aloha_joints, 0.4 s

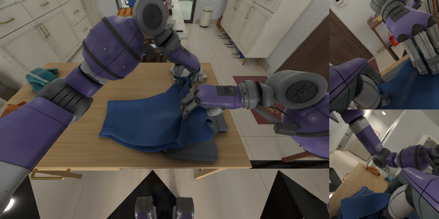R joints 50 55 -18 135 100 -58 -30, 363 -70 930, 5 47 -88, 16 87 47, 1, tips 14 39 124, 20 55 125, 3 55 125, -13 50 122. L joints 96 15 -51 95 79 -87 -22, 487 -69 933, 0 1 -100, -1 100 1, 1, tips 15 -41 123, 21 -58 126, 4 -57 125, -13 -52 122. Torso joints 346. Base. Head 0 54. Camera 182 0 1216, 58 0 -81, 0 -100 0
[1.679, 0.258, -0.888, 1.651, 1.375, -1.523, -0.387, 0.01, 0.015, -0.041, 0.123, 0.021, -0.058, 0.126, 0.004, -0.057, 0.125, -0.013, -0.052, 0.122, 0.869, 0.963, -0.311, 2.358, 1.746, -1.010, -0.532, 0.01, 0.014, 0.039, 0.124, 0.020, 0.055, 0.125, 0.003, 0.055, 0.125, -0.013, 0.050, 0.122, 0.346, 0.000, 0.000, 0.000, 0.000, 0.951]

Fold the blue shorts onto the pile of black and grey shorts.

[1.680, 0.125, -0.953, 1.550, 1.290, -1.462, -0.368, 0.00, 0.021, -0.080, 0.100, 0.019, -0.032, 0.113, 0.005, -0.044, 0.119, -0.013, -0.051, 0.121, 0.469, 1.134, 0.009, 2.383, 1.842, -0.864, -0.615, 0.00, 0.021, 0.080, 0.099, 0.020, 0.031, 0.113, 0.005, 0.041, 0.118, -0.013, 0.048, 0.121, 0.346, 0.000, 0.000, 0.000, -0.001, 0.951]
